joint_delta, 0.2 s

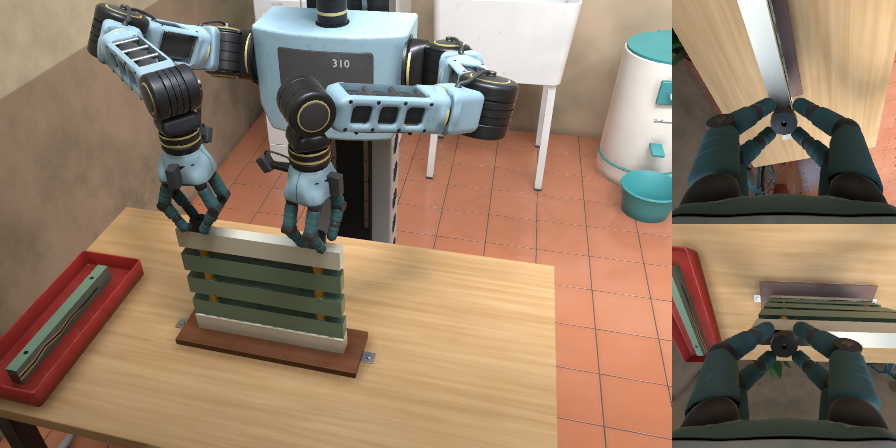R joints 119 23 -109 78 -63 89 137, 523 -102 262, 0 0 -100, -5 100 0, 19, tips 19 -17 131, 19 17 131, -19 17 131, -19 -17 131. L joints 101 24 -83 77 -83 103 -139, 523 98 261, -1 0 -100, -97 24 1, 17, tips 19 17 131, 19 -16 131, -19 -17 131, -19 16 131. Torso joints 631. Base. Camera 1229 346 839, -77 -23 -60, -26 96 -4

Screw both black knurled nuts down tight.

R470505543497468524140498t500500500i500499500m500500500r500501500 L508503488501511491873501t500500500i500500500m500500500r500500500 B500500500
